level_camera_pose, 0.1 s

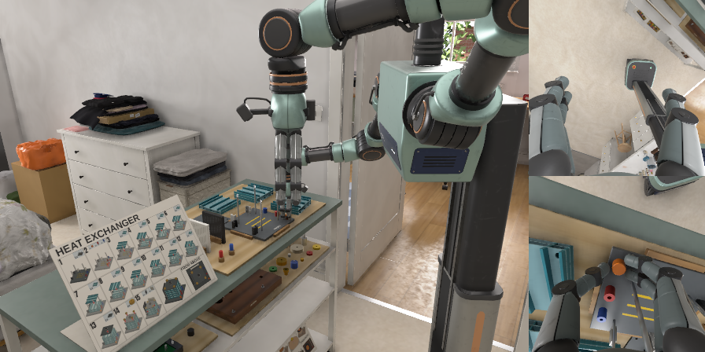R 74 716 1547, 0 100 0, -27 0 -96, 20, tips 0 -19 146, 12 18 146, -12 19 146. L 35 244 668, 0 100 0, 8 0 100, 126, tips 0 75 145, 12 -74 147, -12 -74 147. Base. Camera 759, -1 33 94, 100 3 0
R518679637500600500473500404020t500500500i500500500m500500500 L509561417500600500508500600126t500500500i500500500m500500500 B500500500

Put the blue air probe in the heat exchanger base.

R518679637500600500473500404023t500498500i500502500
